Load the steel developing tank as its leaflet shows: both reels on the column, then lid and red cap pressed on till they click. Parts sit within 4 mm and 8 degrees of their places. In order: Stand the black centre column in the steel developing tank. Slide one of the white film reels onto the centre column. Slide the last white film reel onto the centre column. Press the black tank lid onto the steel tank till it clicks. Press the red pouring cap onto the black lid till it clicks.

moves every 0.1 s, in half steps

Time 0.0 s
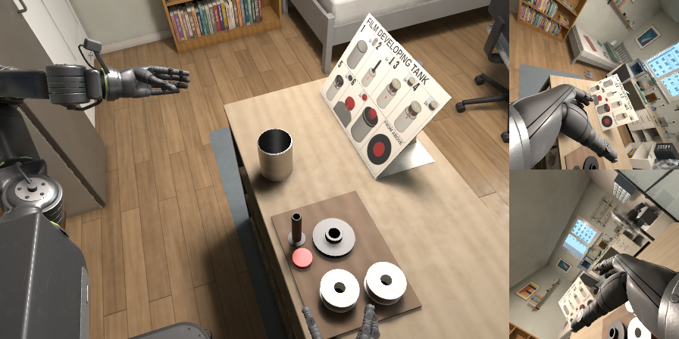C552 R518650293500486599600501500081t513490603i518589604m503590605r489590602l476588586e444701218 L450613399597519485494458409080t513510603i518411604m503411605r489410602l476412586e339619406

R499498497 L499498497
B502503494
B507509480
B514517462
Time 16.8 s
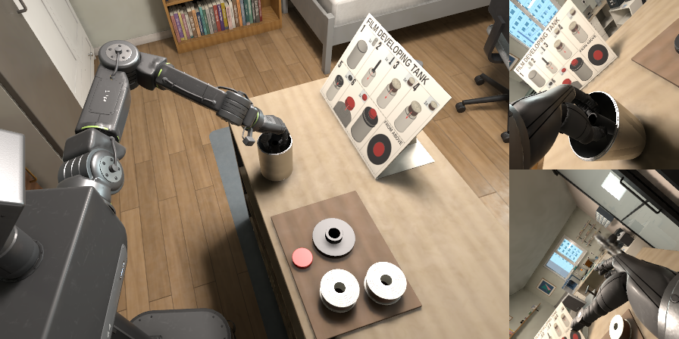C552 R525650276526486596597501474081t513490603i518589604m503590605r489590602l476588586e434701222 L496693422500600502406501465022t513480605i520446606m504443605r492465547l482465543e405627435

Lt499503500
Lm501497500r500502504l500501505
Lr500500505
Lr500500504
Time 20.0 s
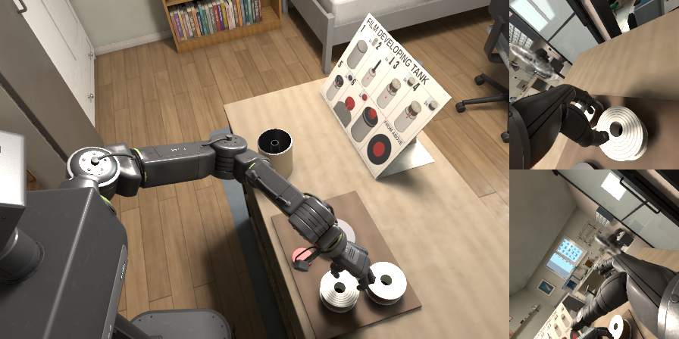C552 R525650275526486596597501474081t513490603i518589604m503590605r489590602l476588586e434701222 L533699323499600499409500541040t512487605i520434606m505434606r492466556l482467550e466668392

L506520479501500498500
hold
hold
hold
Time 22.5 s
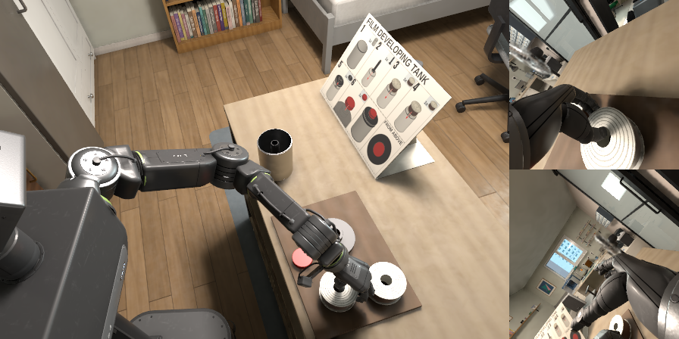C552 R525650275526486596597501474081t513490603i518589604m503590605r489590602l476588586e434701222 L535709321500600500409500541025t513480605i520442606m505442606r492466556l482467550e466672389

Lt500498499i499504499m500501499
Lt501493498i499507498m500503498r500500499l500500499
Lt501488497i499509498m500505497r500500497l500500498
Lt501486497m499506498
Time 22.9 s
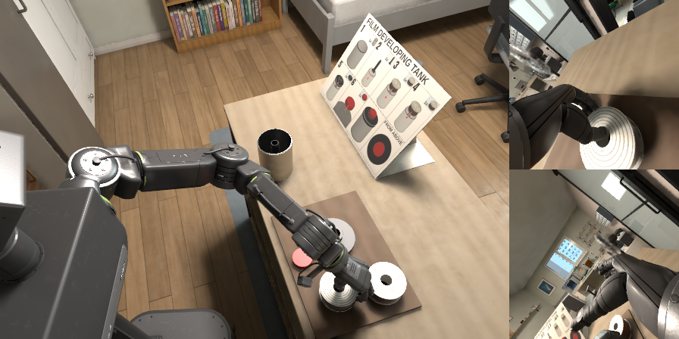C552 R525650275526486596597501474081t513490603i518589604m503590605r489590602l476588586e434701222 L534709321500600500409500541022t513479604i520444605m506444605r492466555l482467549e465672389

Lt501489498i499506499m499505499l501500498
Lt501491498i499504499m500504499r500500498l501500498
Lr500500498
L498492499r499500498l500500498
L498480499r499500498l500500498
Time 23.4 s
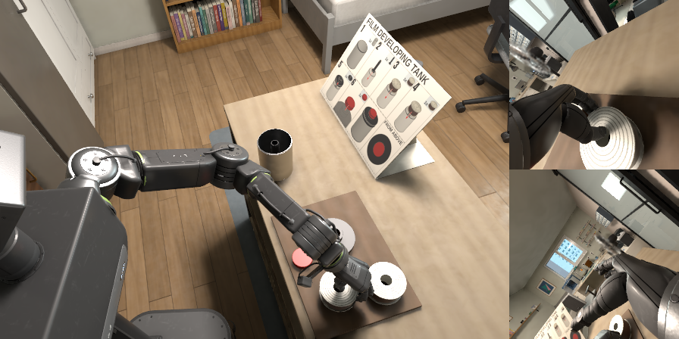C552 R525650275526486596597501474081t513490603i518589604m503590605r489590602l476588586e434701222 L534709321500600500409500541022t512479604i520444605m506444605r492466551l483467546e466672389

L497456501
L497430503r500499498l500499498e515466506
L494408517500496500500e516438525
L485396539500492500500e513408550
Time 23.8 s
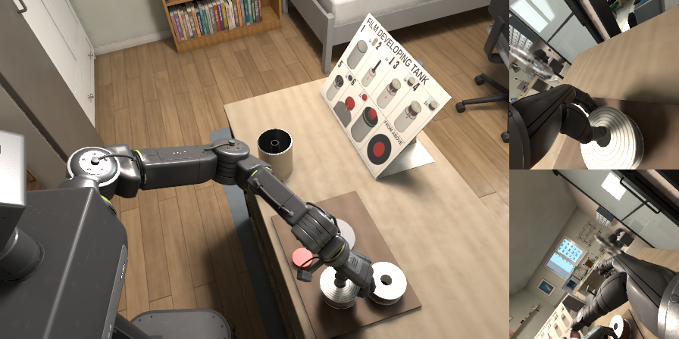C552 R525650275526486596597501474081t513490603i518589604m503590605r489590602l476588586e434701222 L534700321500600500409500541022t513479604i520444605m506444605r492466549l482466544e467668390

L474402572500484500500t500490498i500505499r500499498l500499499e496396576
L465424602502478501500t500489497e471400596
L459446623499474502500t501488497i499506499m499505499e451424599
L455462633499472502500t501487496m499505498r500499499l500499500e435450595
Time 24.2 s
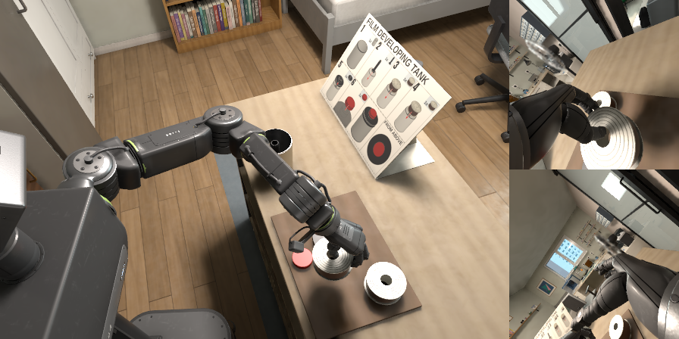C552 R525650275526486596597501474081t513490603i518589604m503590605r489590602l476588586e434701222 L530686335501600500405501531021t512478604i520444605m505444605r492465547l482465543e464652404

L454470636499472502500i499507498e425468589
L454472636501470503500
L454472636501470503500
L454472636501470503500
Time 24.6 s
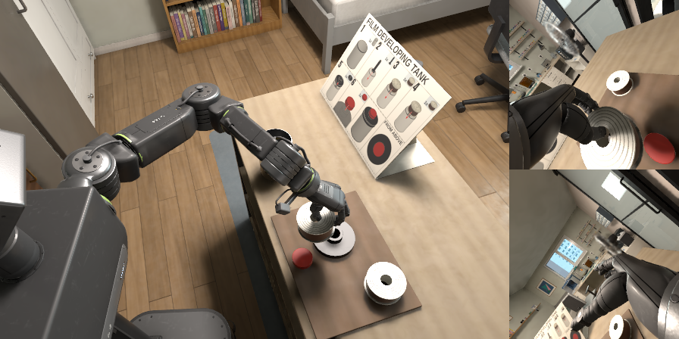C552 R525650276526486596597501474081t513490603i518589604m503590605r489590602l476588586e434701222 L523682357501600500401501516021t512478604i520445605m505444605r492464547l482465543e452648419

L454472636502470501500
L454472636500470500500
L454474636500472500500
L454474636499472502500
